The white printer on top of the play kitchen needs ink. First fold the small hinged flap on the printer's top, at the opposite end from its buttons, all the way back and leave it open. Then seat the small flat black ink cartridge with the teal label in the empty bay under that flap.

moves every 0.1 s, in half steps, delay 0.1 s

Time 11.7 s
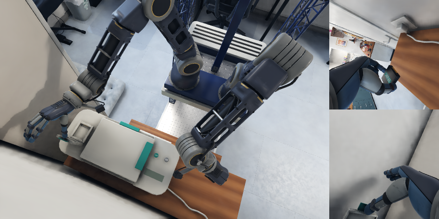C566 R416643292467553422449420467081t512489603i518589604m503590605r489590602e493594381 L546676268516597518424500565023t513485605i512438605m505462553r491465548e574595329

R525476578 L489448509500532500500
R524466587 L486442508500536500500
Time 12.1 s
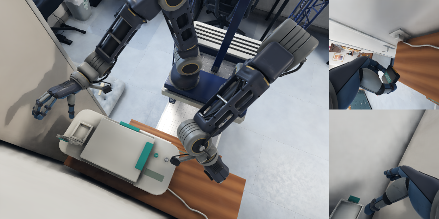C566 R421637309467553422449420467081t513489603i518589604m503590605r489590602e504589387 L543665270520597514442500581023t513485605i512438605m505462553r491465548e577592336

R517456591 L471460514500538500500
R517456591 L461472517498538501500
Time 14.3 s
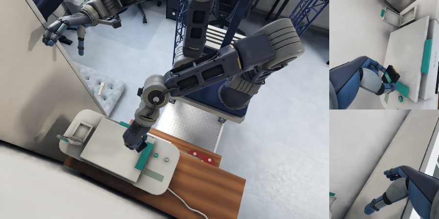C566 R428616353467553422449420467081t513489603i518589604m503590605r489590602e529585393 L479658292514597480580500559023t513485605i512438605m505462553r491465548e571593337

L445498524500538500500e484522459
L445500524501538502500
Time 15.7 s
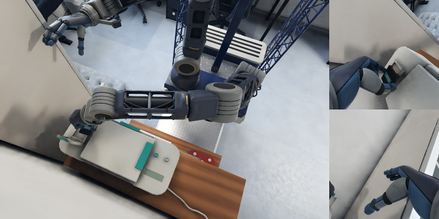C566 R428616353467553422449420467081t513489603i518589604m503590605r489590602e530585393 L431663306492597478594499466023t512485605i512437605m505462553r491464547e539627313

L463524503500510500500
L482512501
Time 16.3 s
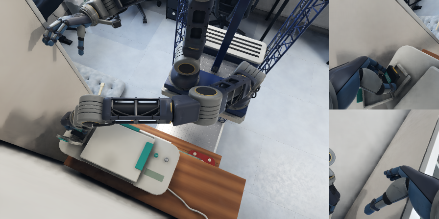C566 R428616353467553422449420467081t513489603i518589604m503590605r489590602e530585393 L426667306491597478592499461023t512485605i512437605m505462553r491464547e532632314

L504498503
L503506501
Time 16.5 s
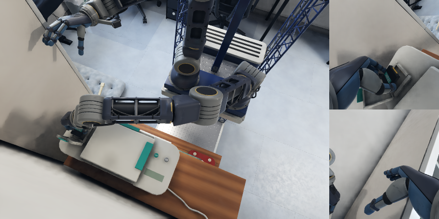C566 R428616353467553422449420467081t513489603i518589604m503590605r489590602e530585393 L426667306491597478592499461023t512485605i512437605m505462553r491464547e533632314

L503514501501498502500e504510486
L503516501e504512486
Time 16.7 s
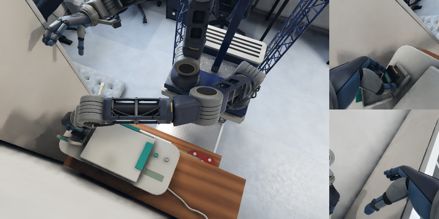C566 R428616353467553422449420467081t513489603i518589604m503590605r489590602e529585393 L426668306491597478592499461023t512485605i512437605m505462553r491464547e533632314

L503512501e502506492
L502508503e501502497
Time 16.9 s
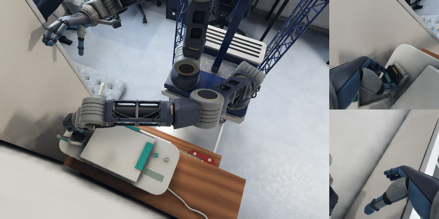C566 R428616353467553422449420467081t513489603i518589604m503590605r489590602e530585393 L426670306491597478592500462023t512485605i512437605m505462553r491464547e533633312

L502508503e501502497
L503504501e501502497
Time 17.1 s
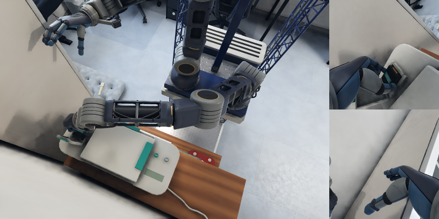C566 R428616353467553422449420467081t513489603i518589604m503590605r489590602e530585393 L426671306491597478592500462023t512485605i512437605m505462553r491464547e534634312

L503500501
hold
hold
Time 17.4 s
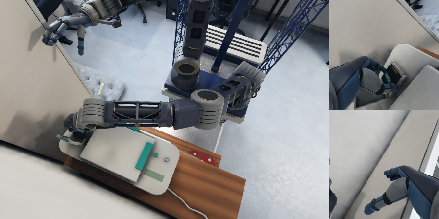C566 R428616353467553422449420467081t513489603i518589604m503590605r489590602e530585393 L426671306491597478592500462023t512485605i512437605m505462553r491464547e534634312

Lt501492499i501508499
Lt501500500i500501500
Lt500502500i500498500
Lt500504500i500496500
Lt500509500i500490500m500501502r500501502
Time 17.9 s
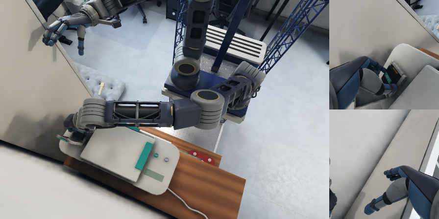C566 R428616353467553422449420467081t513489603i518589604m503590605r489590602e530585393 L426671306491597478592500462025t512487605i512436605m505462553r491464547e534634312

Li501490500m500501505r500501504
Lt501505500i501490500m500502506r500501504
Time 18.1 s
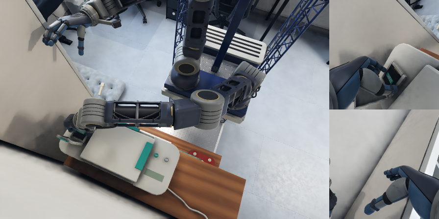C566 R428616353467553422449420467081t513489603i518589604m503590605r489590602e530585393 L426671306491597478592500462032t512491605i512431606m505463554r491464548e534634312

Lt501501500i501498500m500501506r500501505
L503488505t501499500i500502500m500500505r500501504
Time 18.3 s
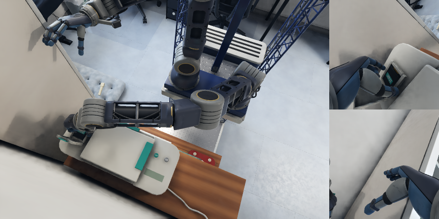C566 R428616353467553422449420467081t513489603i518589604m503590605r489590602e530585393 L426672306491597478592500462037t512494605i513425606m505464558r491465550e534634312

L504470507r500501504
L509450520
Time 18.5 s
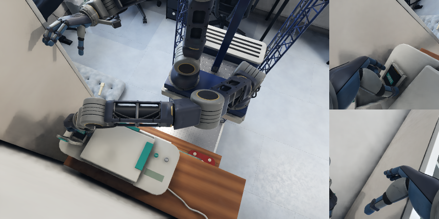C566 R428616353467553422449420467081t513489603i518589604m503590605r489590602e530585393 L426670306491597478592500462036t512494605i513427606m505464561r491466553e534634312

L519436542
L526432559
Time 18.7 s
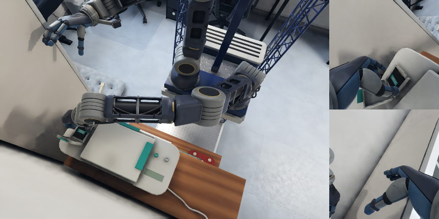C566 R428616353467553422449420467081t513489603i518589604m503590605r489590602e530585393 L427665308491597478592500462035t513493605i512428606m505463562r491466555e534631313

L530434566
L527446560
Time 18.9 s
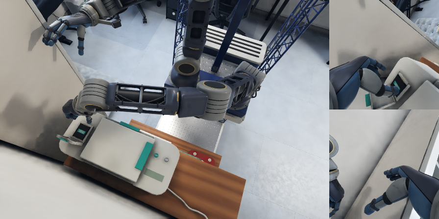C566 R428616353467553422449420467081t513489603i518589604m503590605r489590602e530585393 L430658315491597478592500462035t513493605i512428606m505463562r491466555e537626315

L520460544
L512476525
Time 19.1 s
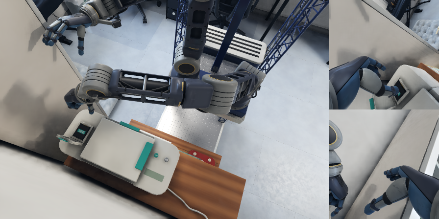C566 R428616353467553422449420467081t513489603i518589604m503590605r489590602e530585393 L433652321491597478592500462035t513493605i512428606m505463562r491466555e539621318

L507490512
hold
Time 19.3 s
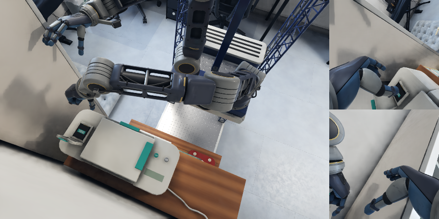C566 R428616353467553422449420467081t513489603i518589604m503590605r489590602e530585393 L433651323491597478592500462035t513493605i512428606m505463562r491466555e540619319

hold
hold
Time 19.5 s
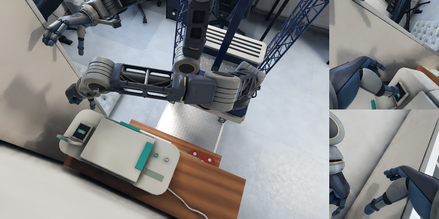C566 R428616353467553422449420467081t513489603i518589604m503590605r489590602e530585393 L433651323491597478592500462035t513493605i512428606m505463562r491466555e541618319

hold
hold
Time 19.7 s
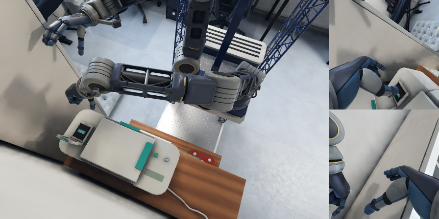C566 R428616353467553422449420467081t513489603i518589604m503590605r489590602e530585393 L433651323491597478592500462035t513493605i512428606m505463562r491466555e541618319

hold
hold
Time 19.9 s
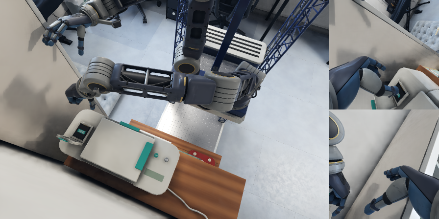C566 R428616353467553422449420467081t513489603i518589604m503590605r489590602e530585393 L433651323491597478592500462035t513493605i512428606m505463562r491466555e541618319

hold
hold
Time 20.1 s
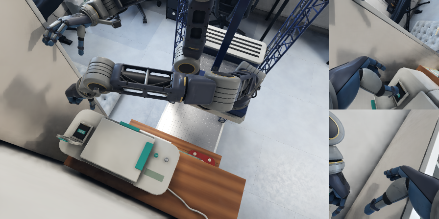C566 R428616353467553422449420467081t513489603i518589604m503590605r489590602e530585393 L433651323491597478592500462035t513493605i512428606m505463562r491466555e541618319

done
